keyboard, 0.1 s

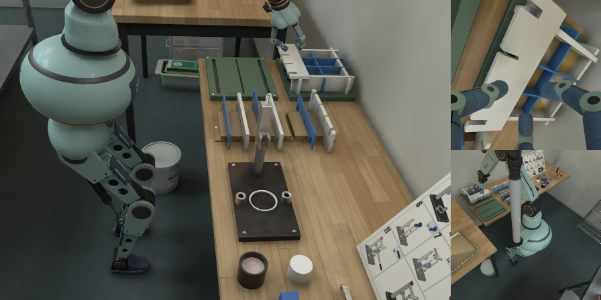R 271 635 1328, 44 89 13, 89 -45 5, 40, tips 0 -31 147, 23 13 146, -23 13 146. Base. Camera 1556, 4 64 77, 100 -7 0

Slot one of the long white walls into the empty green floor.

> a8 s1 i1 l3 x33 thumb 0 2 0 index 3 2 1 middle -3 2 1
